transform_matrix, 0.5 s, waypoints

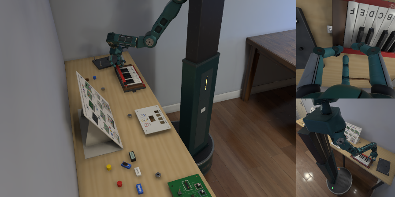R 462 223 67, -3 -2 -100, -68 73 0, 29, tips 0 -16 148, 23 13 153, -23 13 152. Base. Camera -976 1178 954, 62 -53 -58, -67 -74 -3
matrix: -0.731 -0.682 -0.027 0.462 -0.681 0.732 -0.021 0.223 0.034 0.003 -0.999 0.067; gripper: 0.029; thumb: 0.000 -0.016 0.148; index: 0.023 0.013 0.153; middle: -0.023 0.013 0.152
base: 0.000 0.000 0.000

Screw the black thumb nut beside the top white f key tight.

matrix: -0.443 -0.896 0.000 0.486 -0.896 0.443 -0.006 0.219 0.005 -0.002 -1.000 0.070; gripper: 0.040; thumb: 0.000 -0.033 0.154; index: 0.023 0.014 0.152
base: 0.000 0.000 -0.001
